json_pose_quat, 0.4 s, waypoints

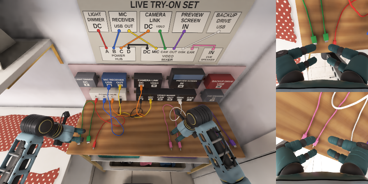R 378 -225 66, 11 -1 -99, 49 -87 7, 25, tips 19 -21 109, 19 20 109, -19 20 109, -19 -20 109. L 348 302 82, 17 -16 -97, -3 -99 16, 24, tips 19 21 110, 19 -20 109, -19 -20 109, -19 20 109. Base. Head 0 49. Camera 130 1 670, 66 0 -75, 0 -100 0
{"right": {"position": [0.378, -0.225, 0.066], "rotation": [0.021, 0.965, 0.257, 0.052], "gripper": 0.025, "thumb": [0.019, -0.021, 0.109], "index": [0.019, 0.020, 0.109], "middle": [-0.019, 0.020, 0.109], "ring": [-0.019, -0.020, 0.109]}, "left": {"position": [0.348, 0.302, 0.082], "rotation": [0.079, 0.993, -0.008, 0.084], "gripper": 0.024, "thumb": [0.019, 0.021, 0.110], "index": [0.019, -0.020, 0.109], "middle": [-0.019, -0.020, 0.109], "ring": [-0.019, 0.020, 0.109]}, "base": [0.000, 0.000, 0.000], "head": [0.001, 0.848]}

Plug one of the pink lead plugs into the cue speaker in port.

{"right": {"position": [0.363, -0.220, 0.013], "rotation": [0.001, 1.000, -0.007, -0.011], "index": [0.019, 0.021, 0.109]}, "left": {"thumb": [0.019, 0.021, 0.109]}}
